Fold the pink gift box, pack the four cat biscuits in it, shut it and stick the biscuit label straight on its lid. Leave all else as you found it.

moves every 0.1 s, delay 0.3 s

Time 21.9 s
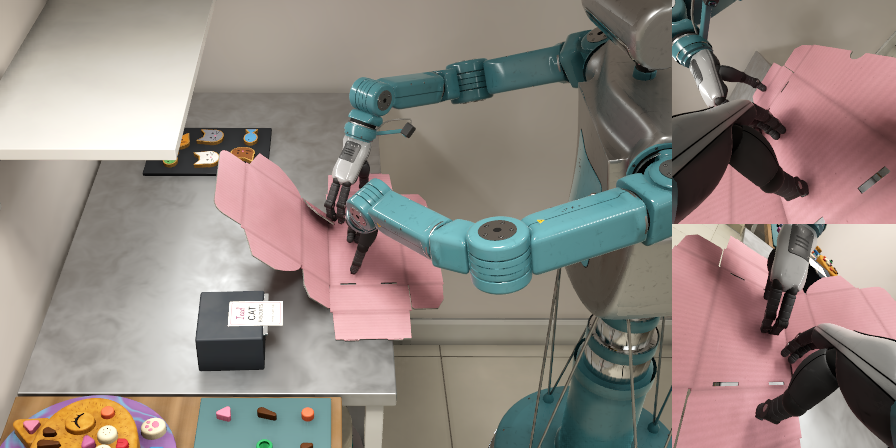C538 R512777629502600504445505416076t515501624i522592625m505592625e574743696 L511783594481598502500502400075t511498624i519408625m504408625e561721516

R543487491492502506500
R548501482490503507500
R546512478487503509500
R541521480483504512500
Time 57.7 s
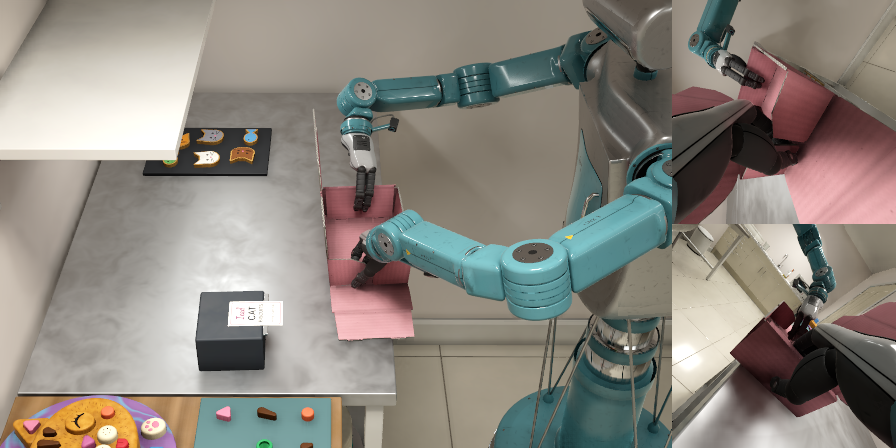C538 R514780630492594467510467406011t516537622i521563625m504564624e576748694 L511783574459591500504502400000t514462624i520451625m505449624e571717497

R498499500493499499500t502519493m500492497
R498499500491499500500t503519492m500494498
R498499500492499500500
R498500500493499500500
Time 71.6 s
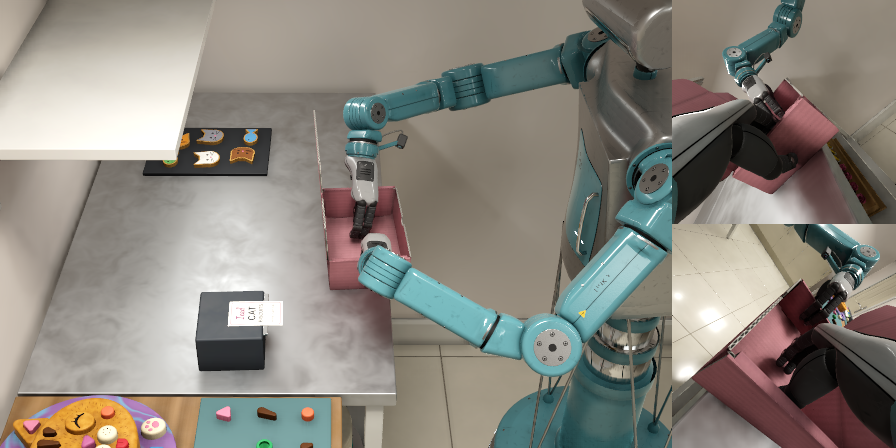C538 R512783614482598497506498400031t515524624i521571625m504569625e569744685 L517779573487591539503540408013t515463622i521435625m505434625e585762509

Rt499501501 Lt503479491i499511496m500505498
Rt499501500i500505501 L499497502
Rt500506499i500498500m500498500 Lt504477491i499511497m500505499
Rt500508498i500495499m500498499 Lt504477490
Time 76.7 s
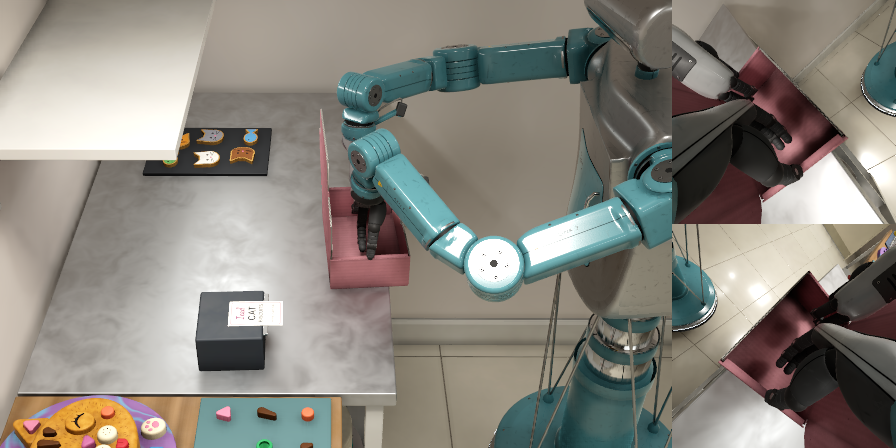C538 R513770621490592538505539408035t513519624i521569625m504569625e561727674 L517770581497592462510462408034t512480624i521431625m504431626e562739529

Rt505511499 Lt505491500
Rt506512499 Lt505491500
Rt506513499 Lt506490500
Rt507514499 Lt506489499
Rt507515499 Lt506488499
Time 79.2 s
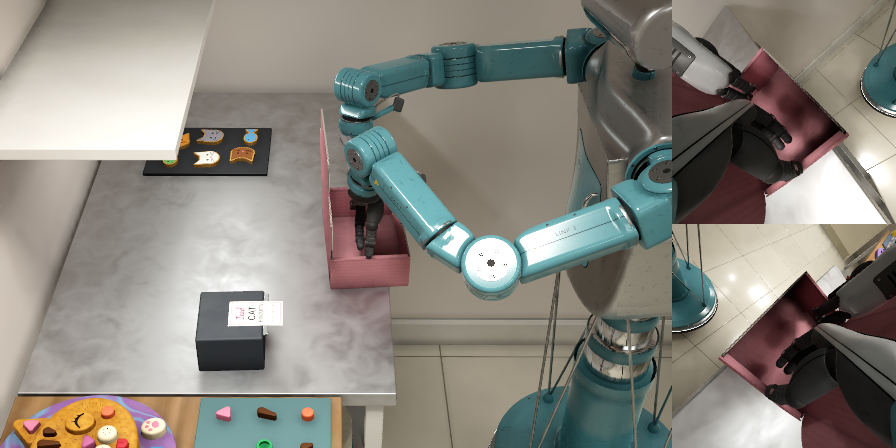C538 R512769622492592537506538408029t516525624i521569625m504569625e561726675 L515769580498593462509463408030t515476625i521431625m504431626e562739528

R499515502 L499515498t502497499
R498516503 L498516498
R498516503t502505500 L498516497t504494500
Rt502506500 Lt504493500
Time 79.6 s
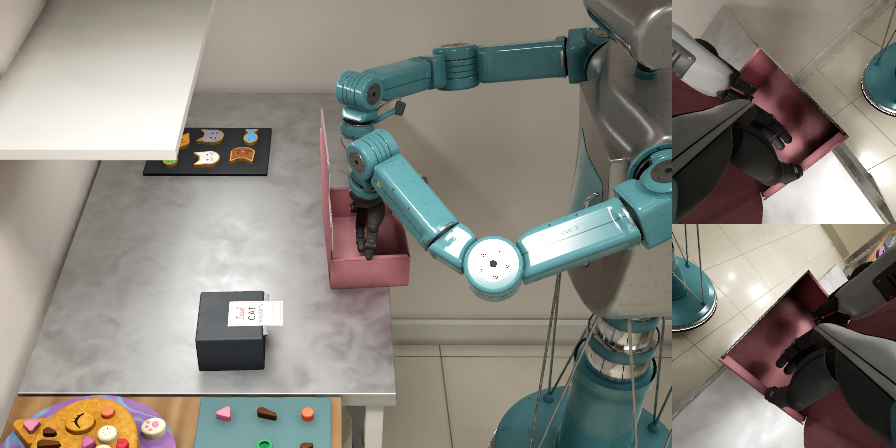C538 R512770622491592538505538408033t514521624i521569625m504569625e561727674 L516770580497592462510462408034t513479624i521431625m504431626e562739529

Rt503507500 Lt505491501
Rt503509500
Rt504510500 Lt506490501
Rt504511500 Lt506489500
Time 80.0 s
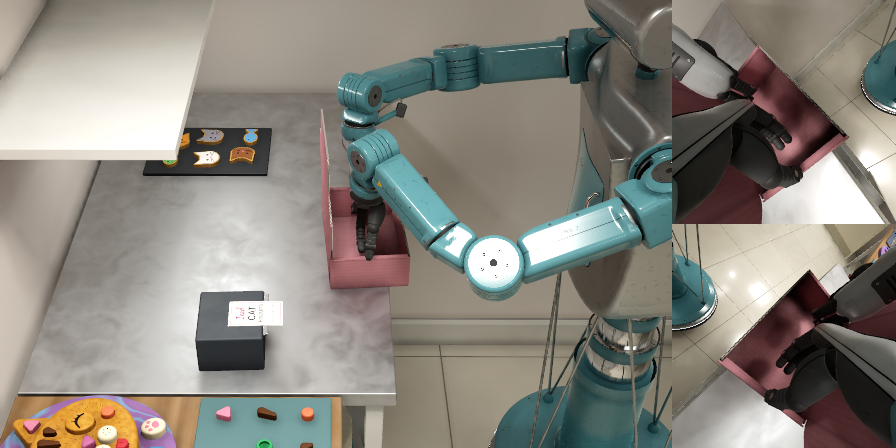C538 R513770622490592539505539408034t513519624i521569625m504569625e561727674 L516770580496592461510461408035t513481624i521431625m504431626e562739529

Lt507488499
Rt504512499 Lt507488499
Rt505513499 Lt507487499
Lt507487499
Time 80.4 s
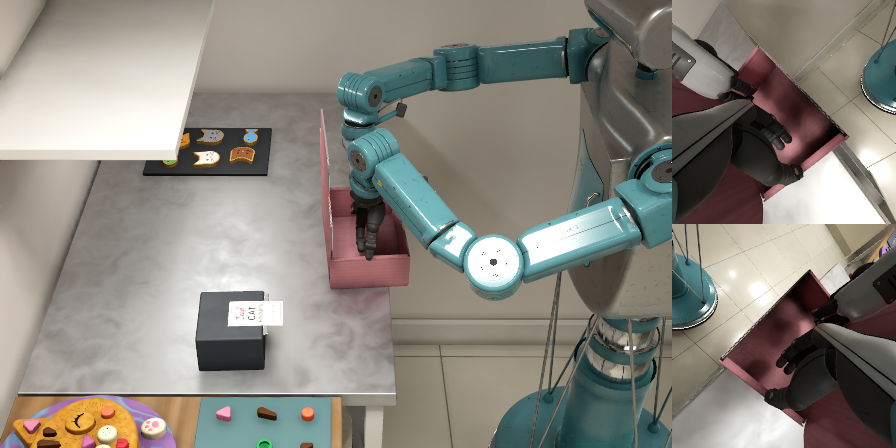C538 R512770622490592539505539408034t513520625i521569625m504569625e561727674 L516770580496592461510461408034t513480625i521431625m504431626e562739529

R498509503t505514498 L498510497t507486499
R498502502t505514498 L498502498t507486498
R498495502t505514498 L499496498t507487498
R500490502497500499500t504512498 L500491498t505489498
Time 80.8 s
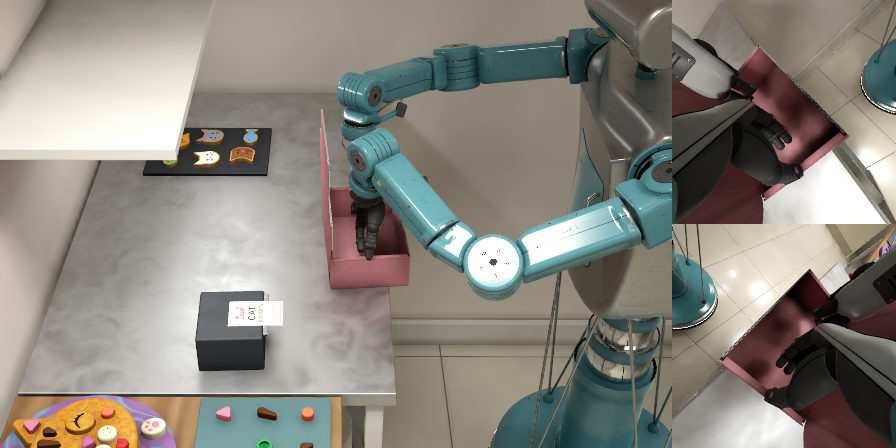C538 R512770622490592539505540408032t514522625i521569625m504569625e561726674 L516770580497592460510461408032t514478625i521431625m504431626e562739529

R501490507495500499500 L502490493505500500500
R499495515492500499500t498496500 L502495485508500500500t498503500
R499506515491500499500t497491501 L501506484509501500500t495509501
R499515510490500500500t497490501 L500515489509501501500t495510501
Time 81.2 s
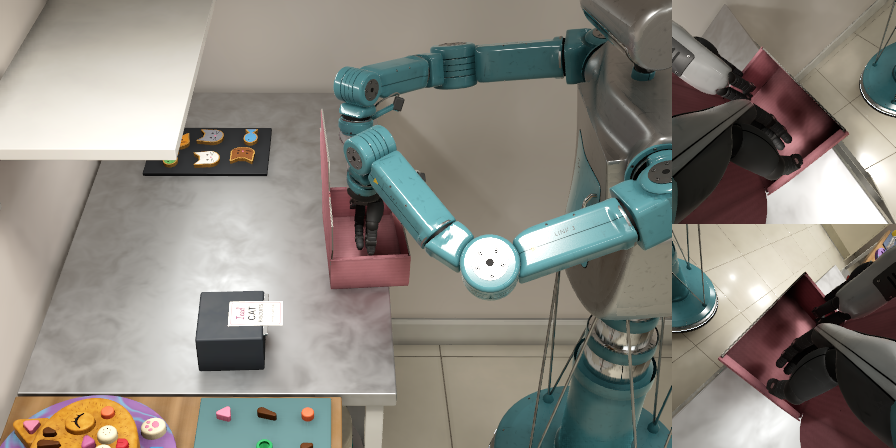C538 R512766624492593536506536407019t519535623i521569625m504569625e561726676 L516766578498593463509464407020t521465623i521431625m504431626e562738527

R500517504492499499500t498494501 L500517496508500501500
R500513499494499499500 L500513502506500500500
R500508495 L500508506
R501504493 L500504508501500500500
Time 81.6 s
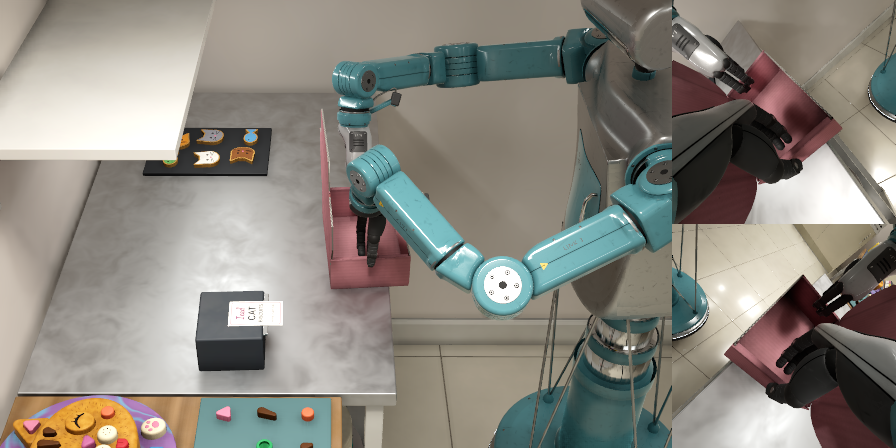C538 R512771627493597522507523403029t516525624i521569625m504569625e564731683 L516771574496597477509477403029t516475624i521431625m504431626e566744520

R507501496500503500500 L502502507501503500500
R515501501500507500500 L504501506500506500500
R520501505500509500500 L506500506500509500500
R522501506499509500500e511505524 L507500507500510500500t500498500
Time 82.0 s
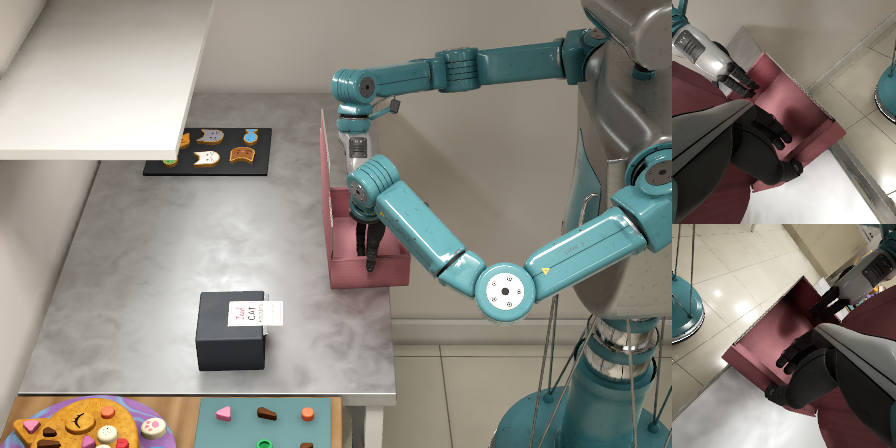C538 R513773625494598521505521402031t515523625i521569625m504569625e565733683 L516773577496598479507479402031t515477624i521431625m504431626e567745521

R519500505500508500500 L506501506500508500500
R514501503500506500500 L504501504500506500500t500497500
R509501502500504499500t501502499 L502500503500504500500
R506500501500503499500 L501500502500503500500t500496500
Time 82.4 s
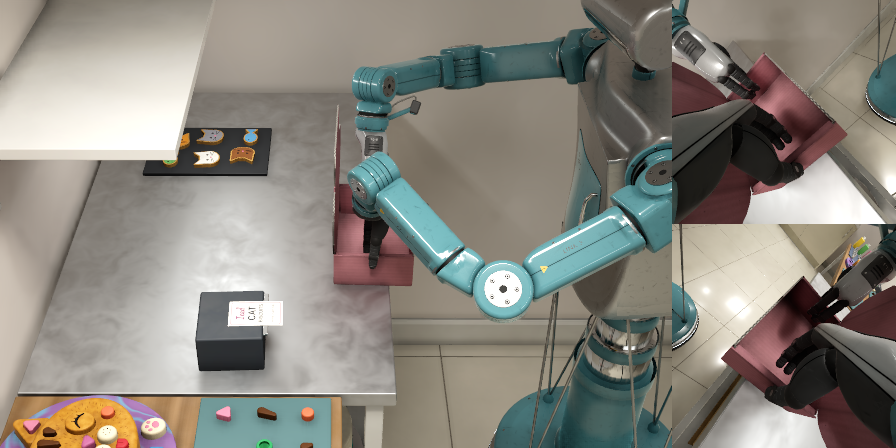C538 R521773628496598521492521402031t515523625i521569625m504569625e569735692 L518773580493598480495479402032t515478625i521431625m504431626e566745522

R503500500t501503499 L501501501
Rt500503500 Lt500496499
R500501500
Rt500503500
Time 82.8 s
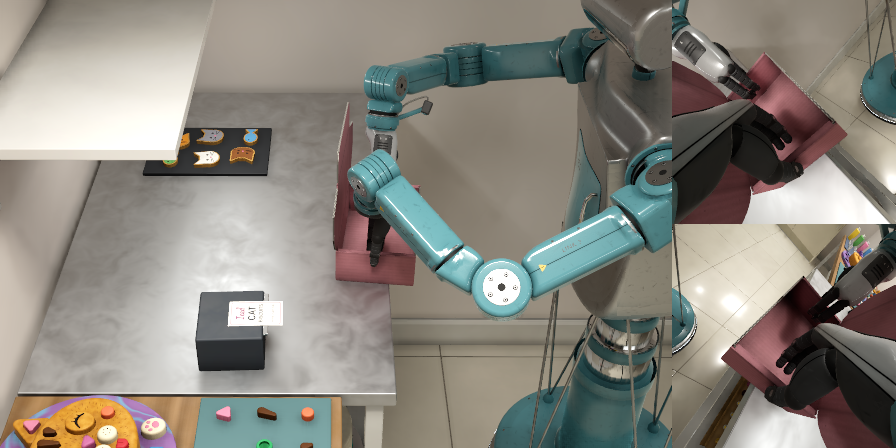C538 R524773628497598521488521403031t515523624i521569625m504569625e570735695 L519773580492598480490479403031t515477625i521431625m504431626e566745523

hold
Rt500503500
Lt501496500 B501498502
B501497505
Rt500504499 B502496507
Lt501497499 B503495508
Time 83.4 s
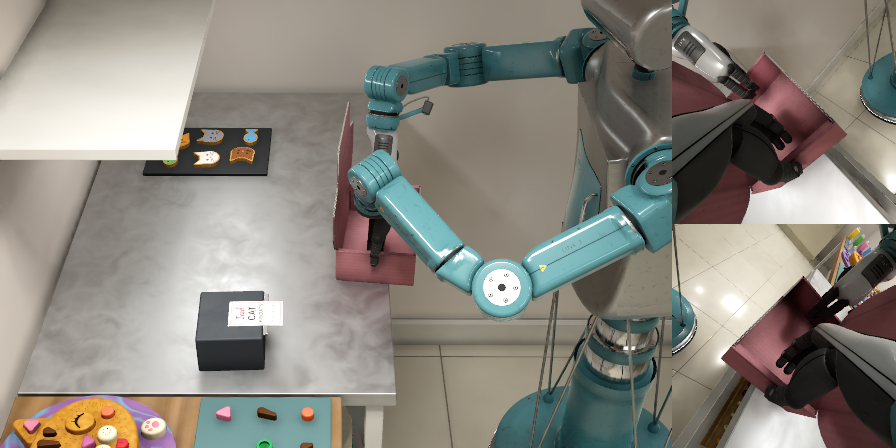C538 R524773628497598521488521403030t515524625i521569625m504569625e570736695 L519773580492598480491479403030t515476624i521431625m504431626e566745523

B503493509
B503492510
B504492511
B504492512
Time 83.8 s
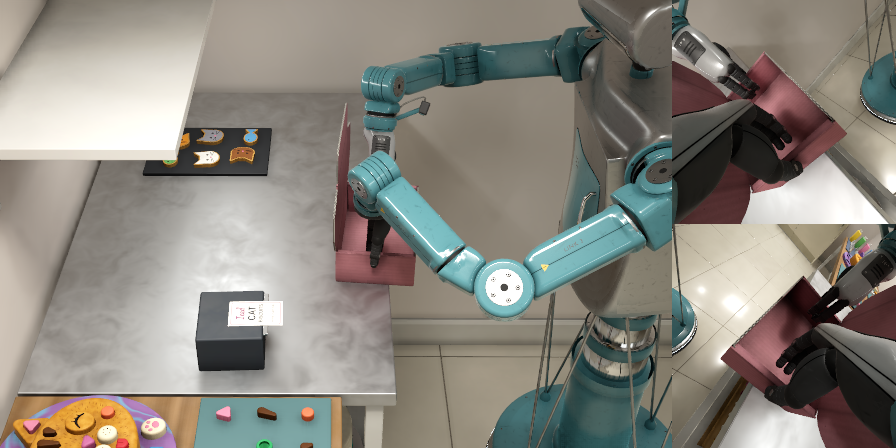C538 R523773628497598521491521403030t515524624i521569625m504569625e567736695 L519773579493598480493479402030t515475624i521431625m504431626e567745523

Rt499504499 B504491513
B504491513
Lt500498500 B504491513
B504491513
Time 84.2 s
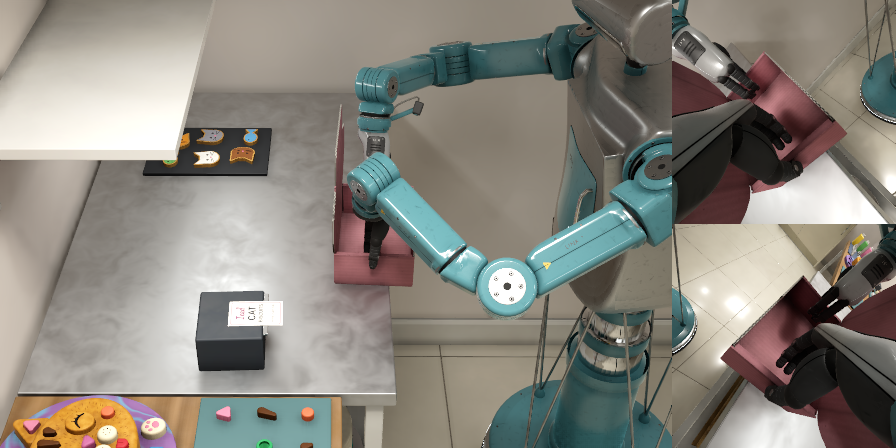C538 R520773627496598521494521402030t515524624i521569625m504569625e562736696 L518773578494598480497479402030t516475624i521431625m504431626e568745524

B504492513
B504492512
Rt500504500 B504493510
B503494509
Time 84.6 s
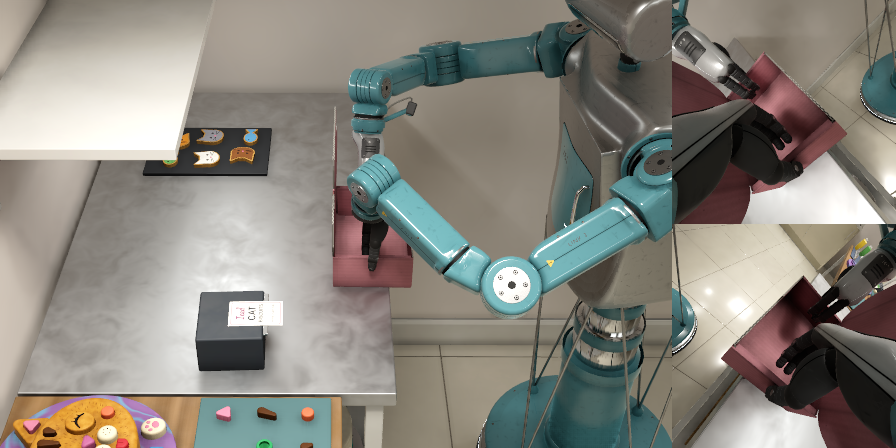C538 R517773625495598521498521402030t515524624i521569625m504569625e556736696 L517773577494598479501479402030t515476624i521431625m504431626e570745525

B502494508
Lt500496499 B502495506
R500500500 B502497504
B501499503
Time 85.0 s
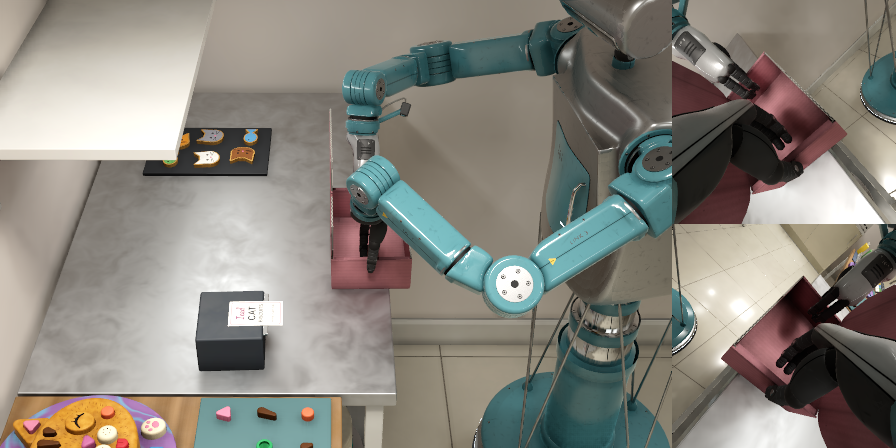C538 R515773624494598521501521402029t515524625i521569625m504569625e552736696 L517773576495598479504479402031t515476625i521431625m504431626e571745525

L500500500
B500499501
Rt501504499 B501497503
B502496505
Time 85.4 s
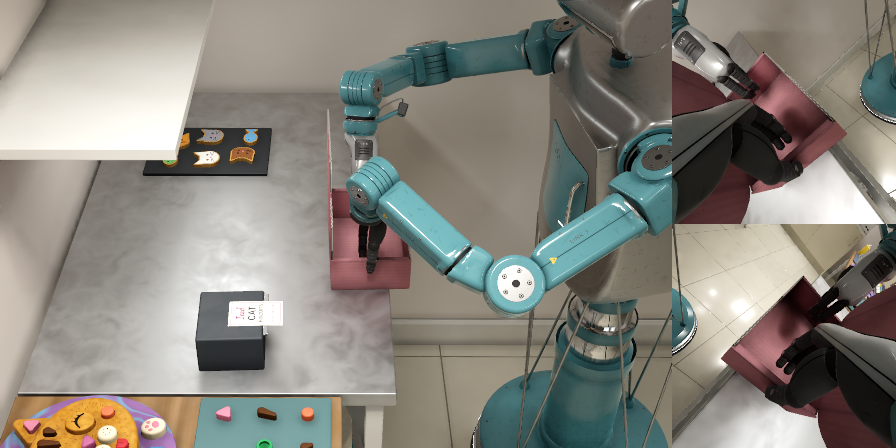C538 R515773624494598521502521402030t515524625i521569625m504569625e551736696 L516773575495598479504479402030t515476624i521431625m504431626e571745525

B502495507
B502494509
Rt500504499 B503493510
B504493511
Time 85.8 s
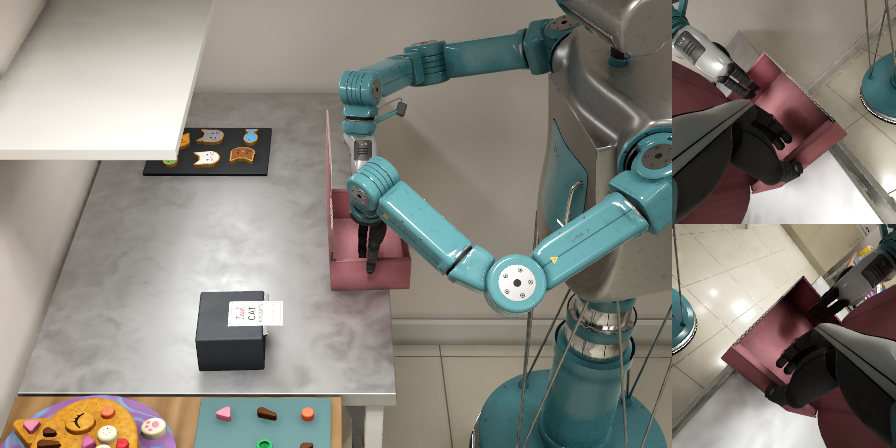C538 R514773623494598521504521402030t515524625i521569625m504569625e549736696 L516773575496598479506479402030t515476624i521431625m504431626e572745526

B504492512
B504491513
B504491513
B504491513
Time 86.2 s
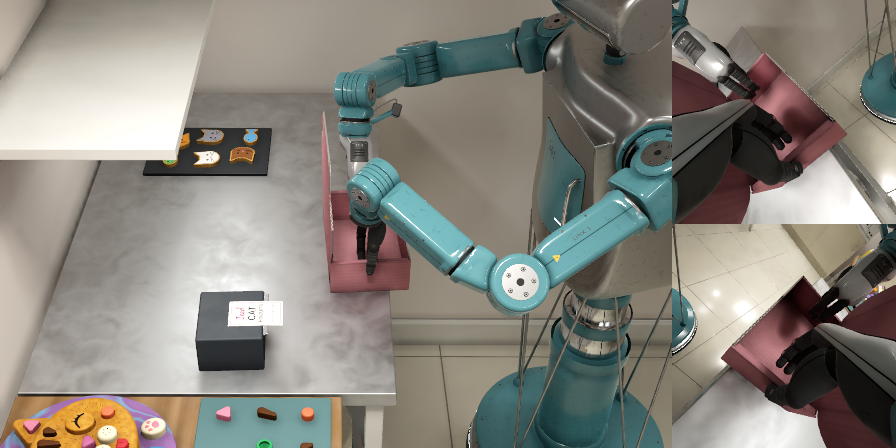C538 R512773622493598521507521402030t515524624i521569625m504569625e544736696 L516773574496598479509479403030t515476624i521431625m504431626e573745526

B504491513
Lt500497500 B504491513
B504492512
B504493510
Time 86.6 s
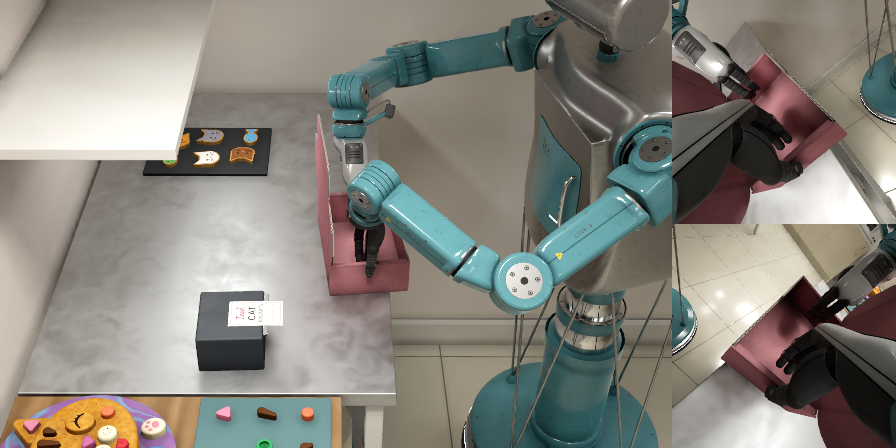C538 R509773621493598520511521403030t515524624i521569625m504569625e539736696 L515773572497598479513479403030t515476624i521431625m504431626e574745527

B503493509
Rt499504499 B503494508
Lt500496500 B502496507
B501497505
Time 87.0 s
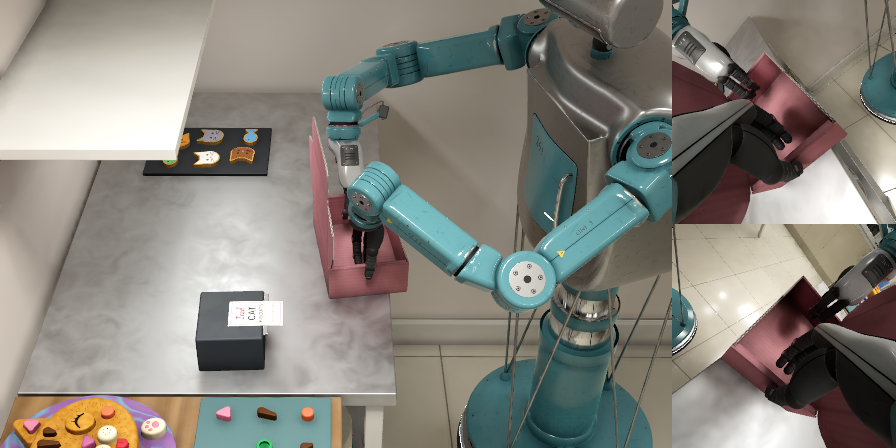C538 R507773619492598520514521403029t515524624i521569625m504569625e534736695 L515773571498598479516479404030t515476625i521431625m504431626e575745528

B501498503
Lt500496499
B500499501
B501498503
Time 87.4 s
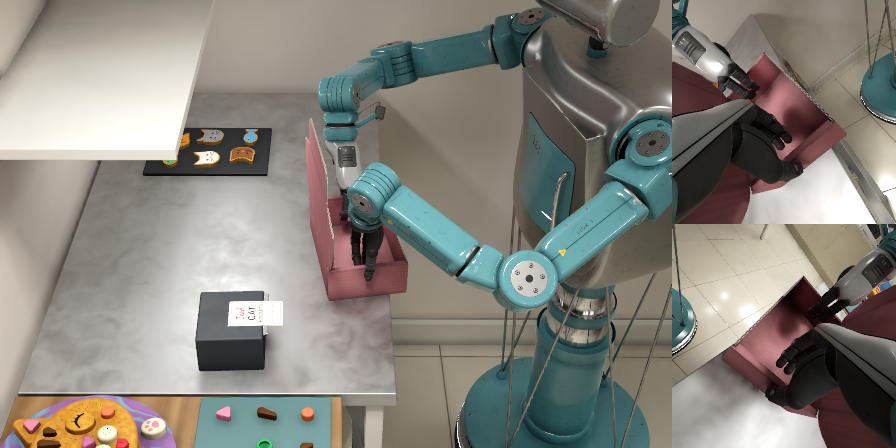C538 R506773618491598520516521403029t514524624i521569625m504569625e532736695 L515773571498598479518479404030t515476625i521431625m504431626e576745528

Rt501504500 Lt500496499 B502497505
B502495507
B502494508
B503493509
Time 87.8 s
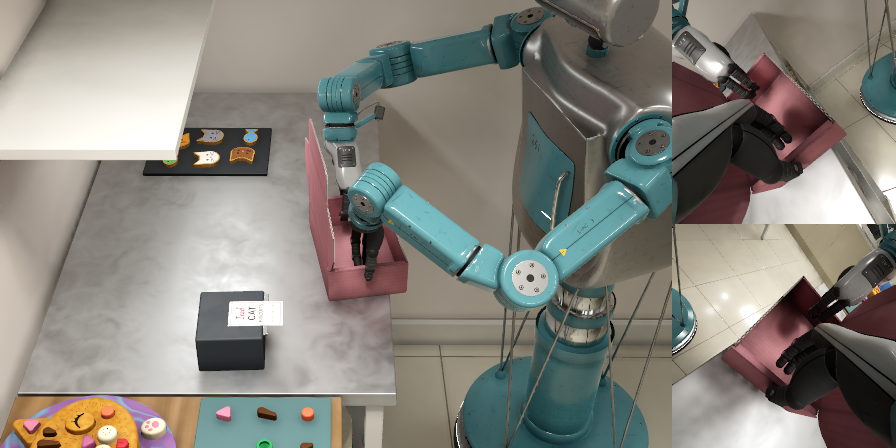C538 R505773618491598520517521404030t515524624i521569625m504569625e530736695 L514773570498598479519479404030t515475625i521431625m504431626e576745529

B504492511
B504492512
B504492513
B504491513
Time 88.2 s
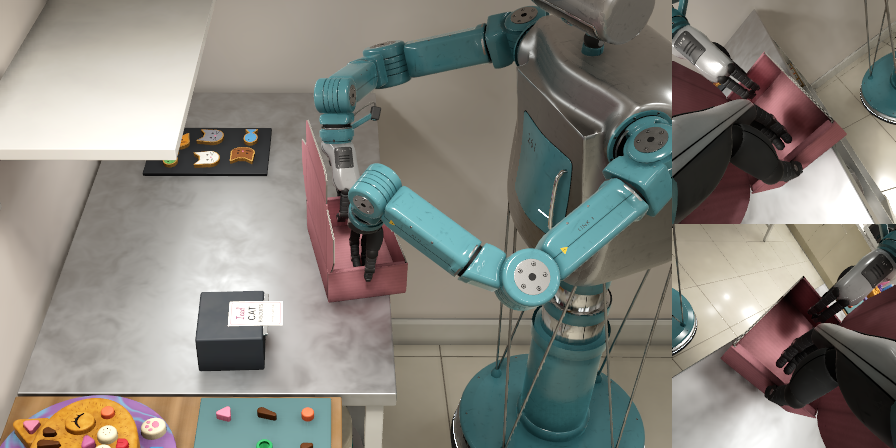C538 R504773617491598519519521404030t515524625i521569625m504569625e526736694 L514773569499598479521479405030t515475624i521431625m504431626e577745530

Rt500505499 Lt501497499 B504491513
B504491513
B504491513
B504491512
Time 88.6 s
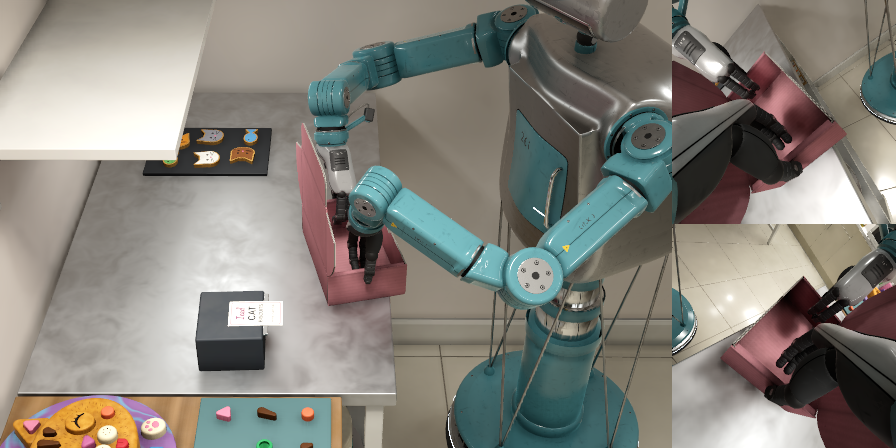C538 R502773615490598519523521405030t516524625i521569625m504569625e521736693 L514773568500598479525479405030t515475624i521431625m504431626e578745531

Lt500497499 B504492511
Rt499504499 B504493510
B503495509
B502496507
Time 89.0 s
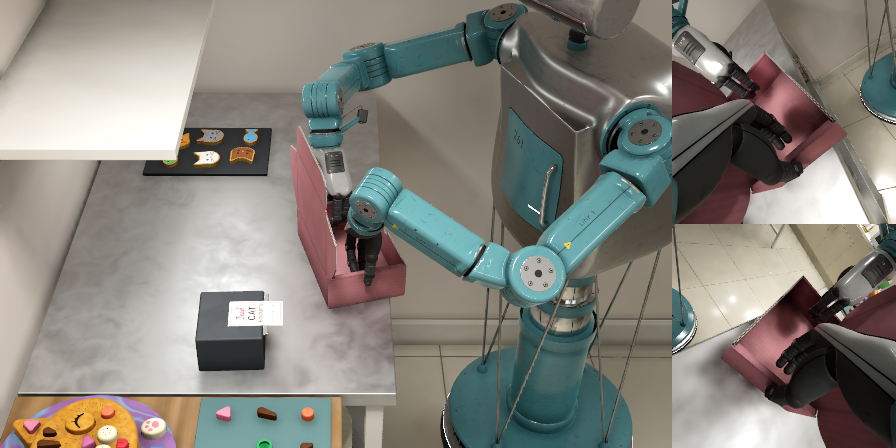C538 R499773613489598519527521406029t516525625i521569625m504569625e516736692 L513773567501598479529479407030t515476624i521431625m504431626e579745532

B501496505
Lt500496500 B501497503
hold
B500500501
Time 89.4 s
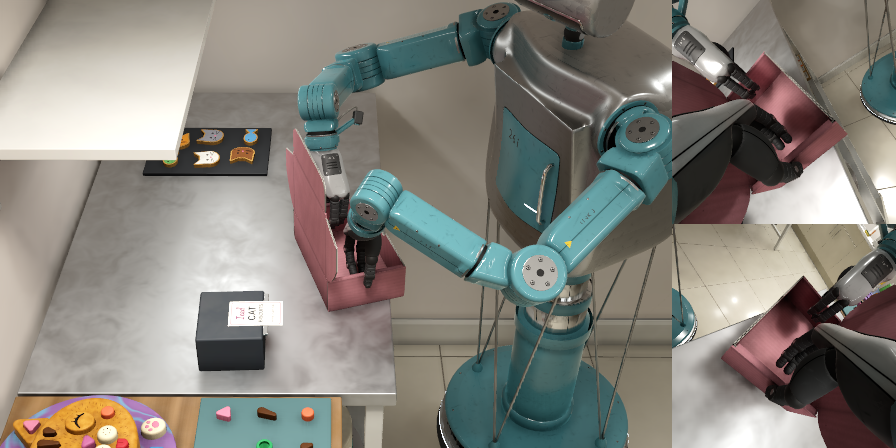C538 R498773612489598518529521407029t515525624i521569625m504569625e513736691 L513773565501598479531479407031t515476624i521431625m504431626e580745532

B501499503
B502497504
Lt500495499 B502495506
B502494508
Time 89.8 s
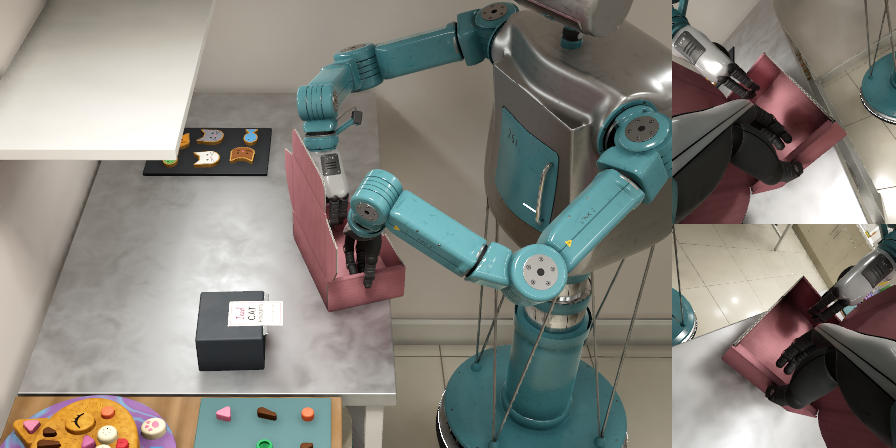C538 R498773611489598518530521407029t515525624i521569625m504569625e512736690 L513773565501598479532479407030t515476624i521431625m504431626e580745532

Rt501503499 B503494509
B503493510
B504492512
B504491513
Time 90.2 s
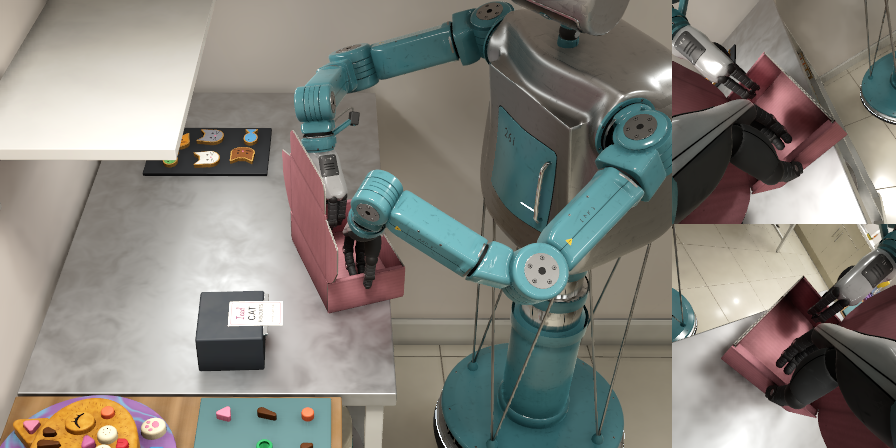C538 R497773610488598518531521407030t515524624i521569625m504569625e509736690 L513773564502598479534479408030t515476624i521431625m504431626e580745533

Rt500504499 B504491513
B504491513
B504491513
B504491513
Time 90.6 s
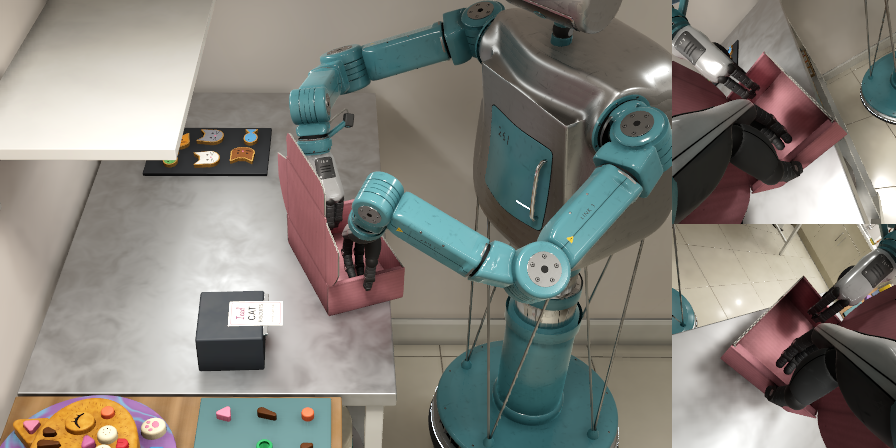C538 R495773608488598518535521409030t515524624i521569625m504569625e504736688 L513773563503598479537479409030t515475624i521431625m504431626e581745534

Rt500505500 Lt500496500 B504492512
B504492511
B504493510
B503494509
